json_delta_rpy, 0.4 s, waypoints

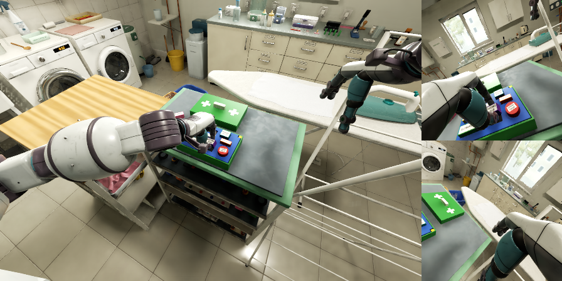R 605 -281 277, 0 0 -100, 100 0 0, 119, tips 21 -14 152, 30 130 154, 6 130 155. L 577 70 111, 17 -20 -97, -95 24 -22, 4, tips 22 -41 153, 24 -79 155, 9 -54 83. Camera 193 12 575, 64 9 -77, 14 -99 0

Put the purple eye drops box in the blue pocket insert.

{"right": {"position": {"x": 0.8, "y": -0.9, "z": -0.6}, "rotation": {"roll": -0.1, "pitch": 0.1, "yaw": 0.0}}, "left": {"position": {"x": 2.2, "y": 8.1, "z": -6.9}, "rotation": {"roll": -0.4, "pitch": -0.6, "yaw": 1.0}, "grip": 0.00, "thumb": {"thumb_x": 1.0, "thumb_y": -9.8, "thumb_z": -2.5}, "index": {"index_x": 1.3, "index_y": 9.8, "index_z": -2.4}, "middle": {"middle_x": 0.0, "middle_y": -0.9, "middle_z": -3.4}}}
